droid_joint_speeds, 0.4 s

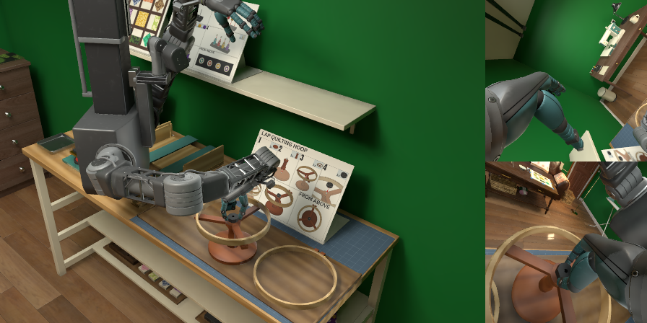R joints 106 37 -108 98 126 -109 -136, 425 -186 148, 0 -1 -100, -96 -28 0, 15, tips 16 27 124, 15 70 125, 7 43 69, -10 41 61. L joints 153 -4 -81 42 101 -80 4, 436 -115 733, 56 4 -83, -58 73 -36, 96, tips 15 12 123, 21 -106 124, 4 -106 125, -13 -107 122. Torso joints 273. Base. Camera 520 -1416 1098, -5 86 -51, 100 7 3

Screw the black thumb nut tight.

[0.02, 0.40, -0.05, 0.08, 0.36, 0.67, 1.17, 0.99, 0.000, 0.000, 0.000, 0.000, 0.000, 0.000, 0.000, 0.000, -0.008, 0.000, 0.003, -0.009, 0.00, 0.01, 0.00, 0.02, 0.00, 0.00, 0.01, 0.00, 0.000, 0.000, 0.000, 0.000, 0.000, 0.000, 0.000, 0.000, 0.000, 0.000, 0.000, 0.000, 0.002, 0.000, 0.000, 0.000]
